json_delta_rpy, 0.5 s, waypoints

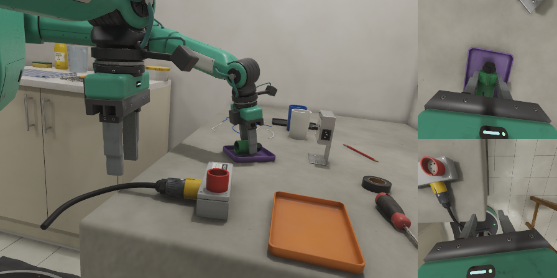R 342 -435 946, 4 -1 -100, -46 -89 -1, 50. L 726 -117 850, 22 -1 -98, -4 -100 0, 39. Camera 290 -872 1106, 37 89 -27, 93 -36 8

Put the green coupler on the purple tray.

{"right": {"position": {"x": 0.5, "y": 0.0, "z": 0.2}, "rotation": {"roll": -0.1, "pitch": 0.0, "yaw": -0.6}}, "left": {"position": {"x": -0.1, "y": 0.0, "z": -1.9}, "rotation": {"roll": 0.1, "pitch": 0.1, "yaw": -0.5}, "grip": 0.53}}
